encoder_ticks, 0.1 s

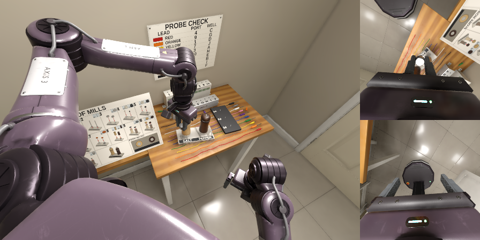R joints -3 2 -29 117 0 -114 29, 371 -56 166, 0 0 -100, 0 -100 0, 110. L joints 109 52 -118 107 -75 7 133, 461 260 249, 0 0 -100, 16 99 0, 23. Torso joints 868. Base. Head 33 49. Camera 120 45 756, 54 36 -76, 55 -84 0
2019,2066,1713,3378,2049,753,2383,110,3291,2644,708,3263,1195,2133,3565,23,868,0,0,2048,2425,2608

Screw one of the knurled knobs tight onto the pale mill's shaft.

2019,2065,1713,3377,2049,753,2382,110,3271,2624,709,3203,1204,2139,3564,15,868,0,0,2048,2425,2608
